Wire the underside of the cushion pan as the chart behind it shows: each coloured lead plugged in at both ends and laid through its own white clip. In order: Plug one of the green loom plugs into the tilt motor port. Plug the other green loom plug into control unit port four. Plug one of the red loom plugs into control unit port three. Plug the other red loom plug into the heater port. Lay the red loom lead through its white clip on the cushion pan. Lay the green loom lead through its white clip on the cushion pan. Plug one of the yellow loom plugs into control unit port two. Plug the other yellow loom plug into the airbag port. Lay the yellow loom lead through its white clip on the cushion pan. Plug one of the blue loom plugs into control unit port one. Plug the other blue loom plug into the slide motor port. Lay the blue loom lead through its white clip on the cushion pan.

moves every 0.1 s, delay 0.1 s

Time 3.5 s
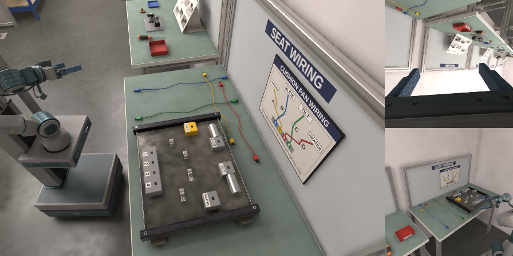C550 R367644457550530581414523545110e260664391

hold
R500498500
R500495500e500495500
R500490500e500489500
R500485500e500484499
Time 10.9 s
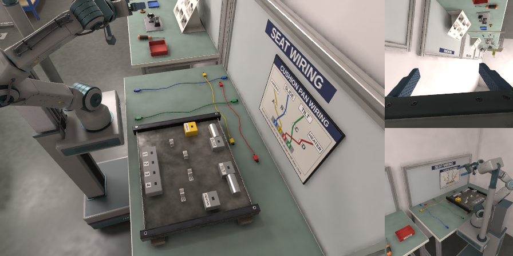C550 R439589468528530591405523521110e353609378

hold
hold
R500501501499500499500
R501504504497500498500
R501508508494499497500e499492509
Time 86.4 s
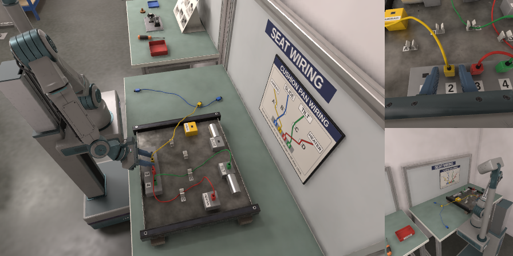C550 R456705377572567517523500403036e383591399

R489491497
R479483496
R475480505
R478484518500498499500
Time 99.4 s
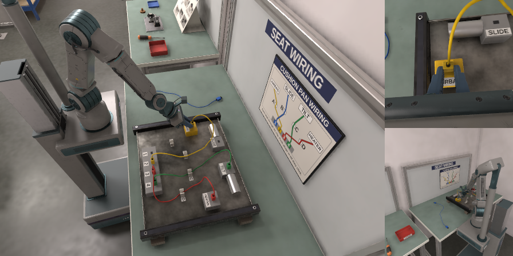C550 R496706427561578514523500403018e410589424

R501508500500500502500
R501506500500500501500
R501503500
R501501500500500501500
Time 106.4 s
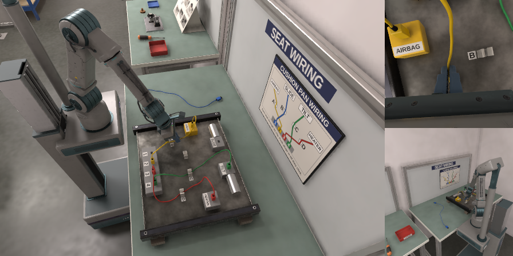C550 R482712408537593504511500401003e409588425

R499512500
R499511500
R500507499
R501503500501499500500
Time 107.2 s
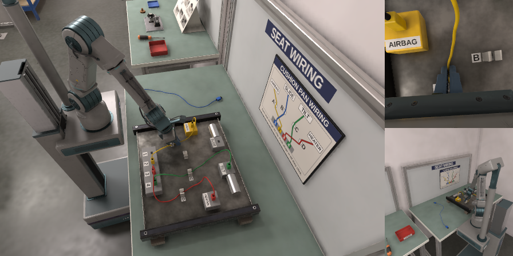C550 R482717407535593508522500402003e413591419

R503501501497497510500
hold
R499500498
hold
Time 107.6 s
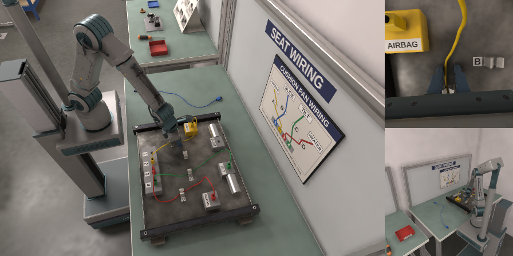C550 R483717408523597507526500403020e419592425

hold
R500500500500500500512
hold
hold
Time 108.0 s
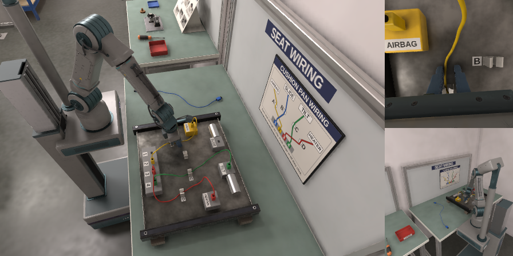C550 R483717408523597507526500403030e418592425

hold
R500497500500500500512
R499486503
R498475507
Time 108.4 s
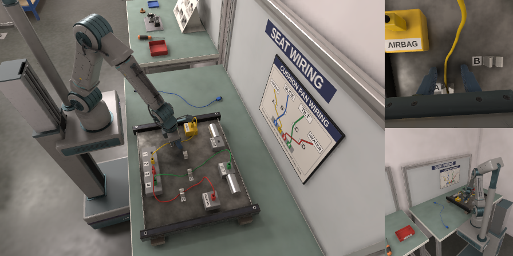C550 R483716408523597507526500403044e418592426

R492473518499500502500
R485478530499500505500
R476488543498500512500
R469496550497501520500
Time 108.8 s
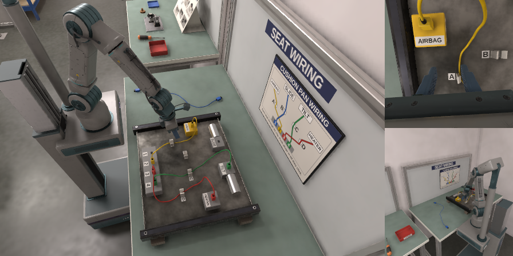C550 R478706417518598505526501403044e410587433

R466502554495502525500
R465504554495502527500
R463505554495502527500
R464504554494502528500
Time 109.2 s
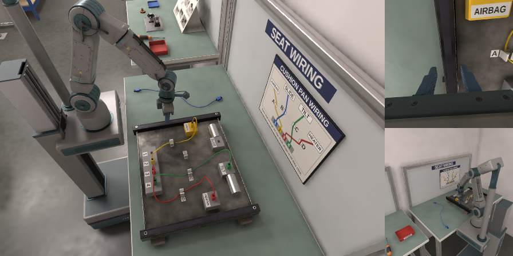C550 R463707439483599498523502403044e410587444

R464502555494501528500
R464501555494501528500
R464499555495502528500
R465499555495502527500
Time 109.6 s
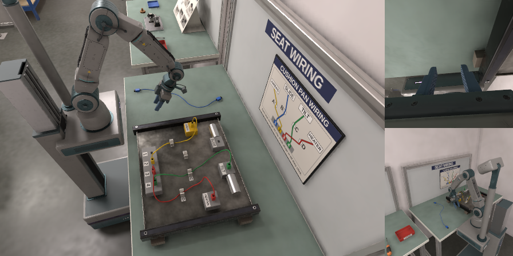C550 R448707462447584490520501402044e420592454

R467501556495501522500
R467503556497501516500
R468505556499501508500
R470507555500501503500
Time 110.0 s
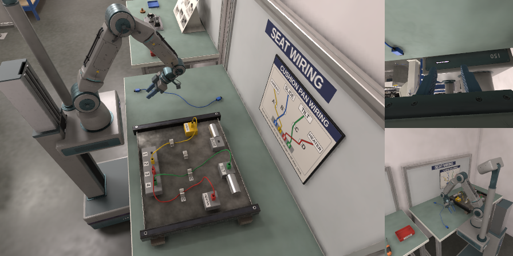C550 R434707485426565486519500402044e429600467

R471509555
R472510554
R476510548
R480511538
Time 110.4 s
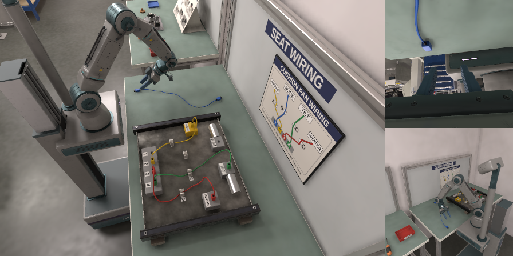C550 R421711508425565486519500402044e427604477

R488513524
R494515511
R499510504
hold
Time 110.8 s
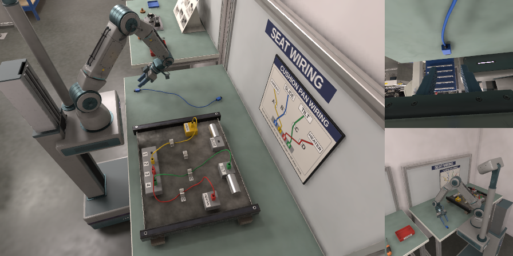C550 R417717516425564486518500402044e428608484

hold
hold
R494509499500498500500
R489517498500496500500
R488520498500496500500
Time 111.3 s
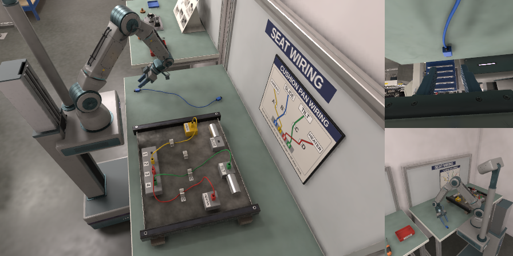C550 R416718516425565486519500402044e429609485

R491519498500497500500
R496515499500498500500
R499511500
R500507500
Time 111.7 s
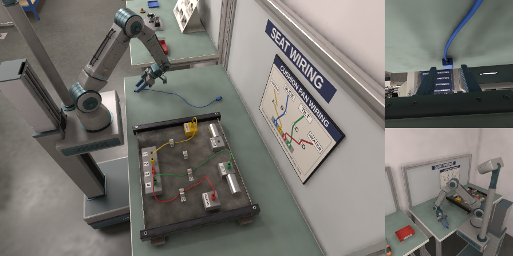C550 R412726516425564482524500403044e431613489

R500505499
R500503500
hold
hold
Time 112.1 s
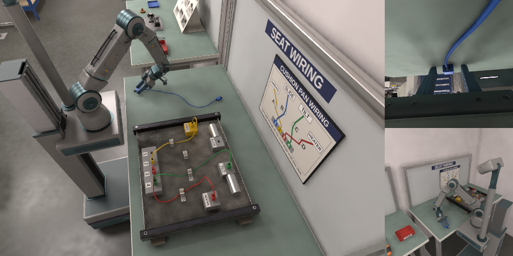C550 R412728516426564482524500403043e432615490

R500500500500500500460
R500500500500500500460
R500500500500500500474
hold
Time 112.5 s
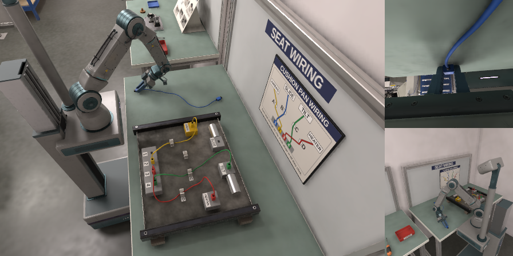C550 R412728516426564482524500403018e432615490

hold
hold
R501486499
R503472495
R509466481
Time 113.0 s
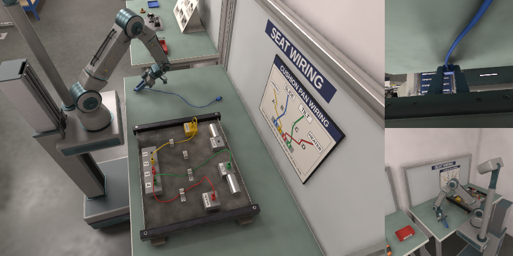C550 R413723515426565482524500403018e430611487

R518467466
R525470454
R528473448
R528475445
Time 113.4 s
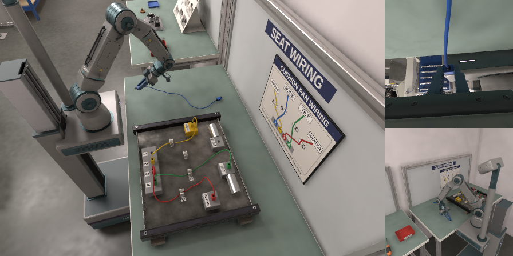C550 R421711500426565483523501403018e427603477

R529477444500499499500
R529481442500499495500
R529485441501499490500
R529489440504500480500
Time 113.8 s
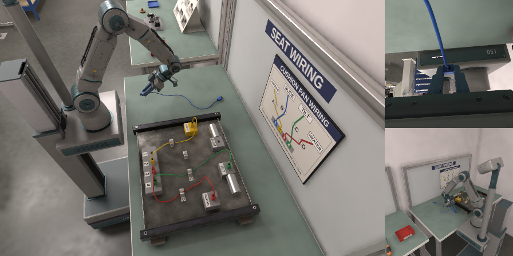C550 R435702473431570483524500403018e422595461

R529493439507500471500
R528496437507499465500
R527498437507499464500
R526500437508500464500
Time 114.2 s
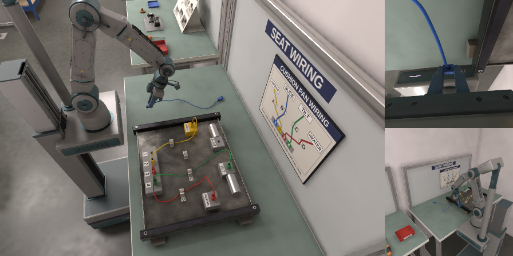C550 R445700450463592491524500403018e407586450

R525500437508500464500
R521499442507500466500
R518498447506500470500
R513498453505501474500
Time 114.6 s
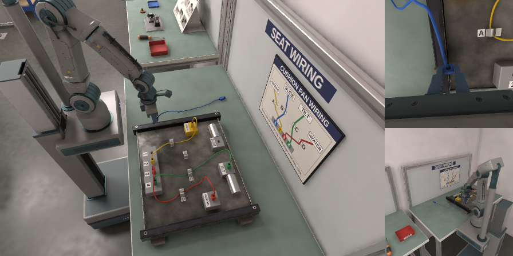C550 R454700426511599504524501403018e388581440

R509497459504501478500
R504497464503501481500
R501496467503500483500
R498496467503500484500
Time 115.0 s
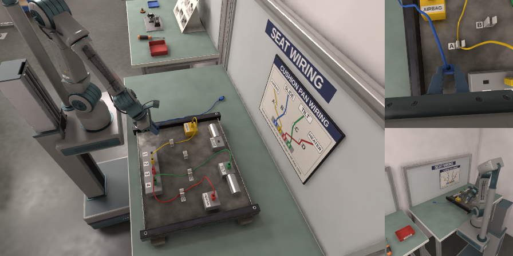C550 R458698409541591510523501403018e384581437

R495494466504500483500
R490494463503500484500
R486497462502500487500
R489506472501500493500
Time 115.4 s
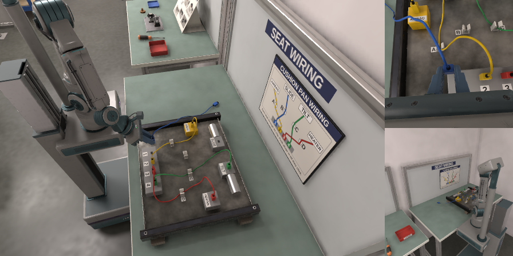C550 R455696394561578515523500403018e388582432

R494515486
R498514496
hold
hold
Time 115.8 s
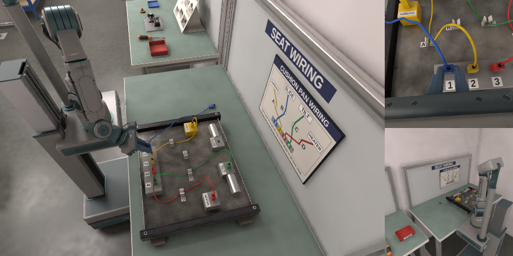C550 R452700388564576515523500403018e396584426

hold
R501505501
R501510501500500499500
R502510501
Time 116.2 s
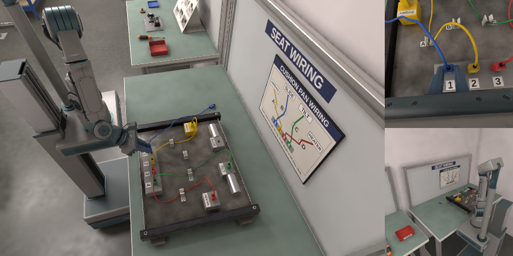C550 R453702389564576515523500403018e397584425

R503507501
R502506501
R501507500
R501509501500500501500
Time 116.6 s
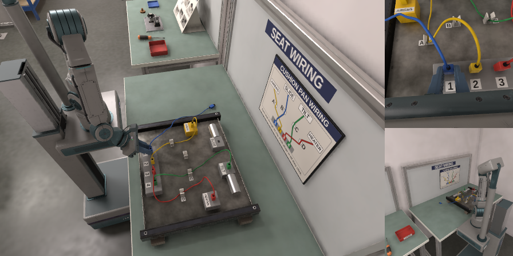C550 R453704389565575515523500403018e401586423

R501509501500500502500
R501510501500500503500
R501510501
hold
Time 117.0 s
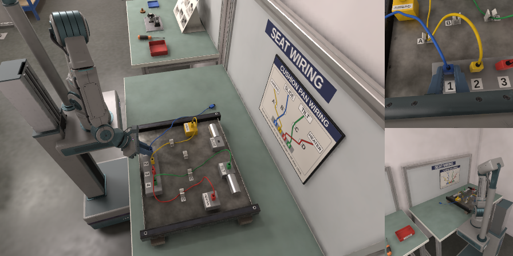C550 R453706389564575515523500403018e403586422

hold
R501505501
R501502501500500501500
R501501501
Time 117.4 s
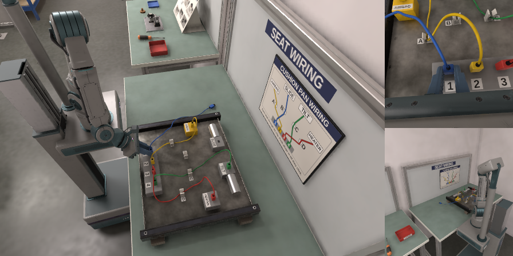C550 R453706389564575515523500403018e403586422

R500500500
R500500500500499500500
hold
hold
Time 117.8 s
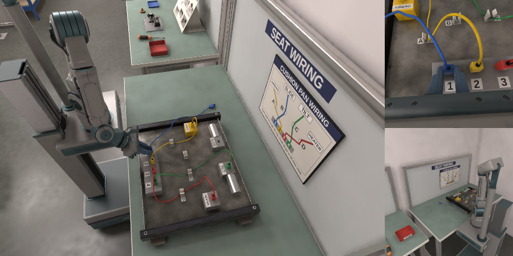C550 R453706389564575515523500403018e402586422

R501500501500500500518
hold
hold
hold
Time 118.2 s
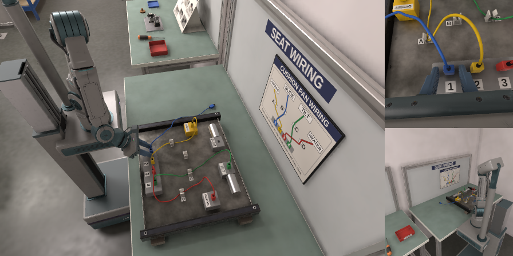C550 R453706389564575515523500403036e403586422

R497498499
R487490497
R477479495
R475464494502502500500
R481453497504504500506
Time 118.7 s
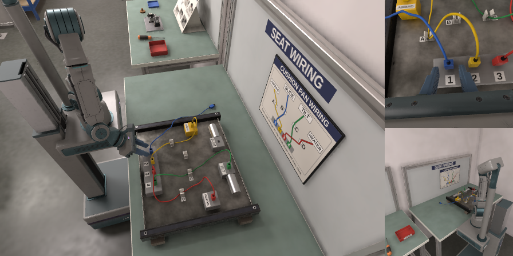C550 R447700387564575515523500403036e391583427

R495451502508508501500
R509455508512512502500
R525464517517517504500
R535473527522522504500
